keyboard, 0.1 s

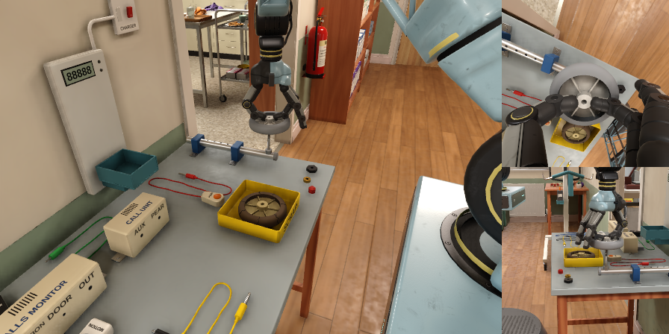R 52 402 912, 1 100 0, 100 -1 -2, 19, tips 0 -24 158, 30 95 176, 0 18 160, -30 95 176. Camera 563, -1 53 85, 100 2 0

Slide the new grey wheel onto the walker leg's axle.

> a1 f2 s1 x15
